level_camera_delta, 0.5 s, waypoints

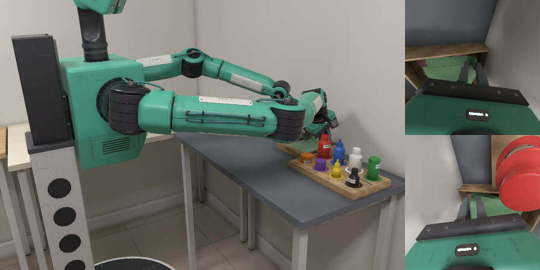R 451 503 1288, 37 89 28, -79 46 -40, 17. L 397 502 1388, 50 86 -2, 79 -45 40, 17. Base. Camera 546, -1 33 94, 100 5 0

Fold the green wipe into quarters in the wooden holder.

R497464496 L486404502499508501533 B500500500
